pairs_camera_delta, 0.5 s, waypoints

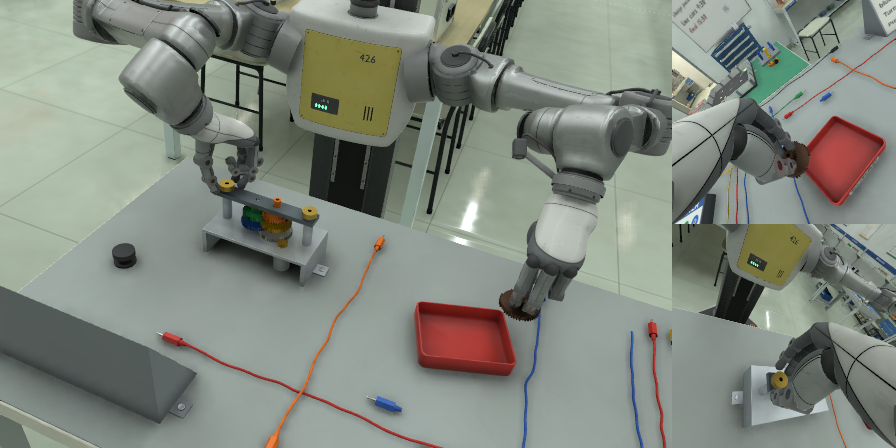R -180 -70 918, -10 79 61, 78 -32 54, 28, tips 15 29 134, 26 72 135, 7 73 136, -11 44 71. L 262 98 770, -11 78 61, 36 -54 76, 9, tips 16 -36 134, 26 -63 136, 7 -61 136, -11 -46 63. Camera 648, 11 -79 -61

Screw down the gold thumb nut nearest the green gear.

R: position x=+0 y=+1 z=+0 rotation rx=+0.2 ry=-0.1 rz=+0.3 grip=-10 thumb thumb_x=+1 thumb_y=+5 thumb_z=+0 index index_x=+0 index_y=-4 index_z=+0 middle middle_x=+0 middle_y=-6 middle_z=+0 ring ring_x=+0 ring_y=+0 ring_z=-1 | L: position x=+0 y=+1 z=+0 rotation rx=+0.1 ry=+0.0 rz=+0.0 grip=-9 thumb thumb_x=+0 thumb_y=-6 thumb_z=-2 index index_x=-1 index_y=+5 index_z=-1 middle middle_x=+0 middle_y=+2 middle_z=-1 ring ring_x=+0 ring_y=+0 ring_z=+0
